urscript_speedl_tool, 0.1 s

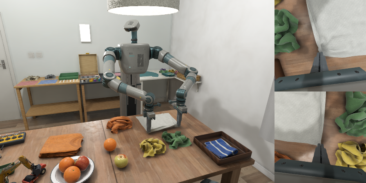R 88 679 1115, 1 100 1, 30 1 -95, 2. L 338 679 1213, 0 100 0, -29 0 96, 2. Base. Camera 712, 0 32 95, 100 0 0

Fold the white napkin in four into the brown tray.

speedl(in_tool([0.008, -0.039, -0.029, -0.03, -0.04, -0.01]), a=5) # right
rq_move(255) # right
speedl(in_tool([0.004, 0.031, -0.029, 0.00, 0.00, 0.00]), a=5) # left
rq_move(255) # left
set_base([0.000, 0.000, 0.00])
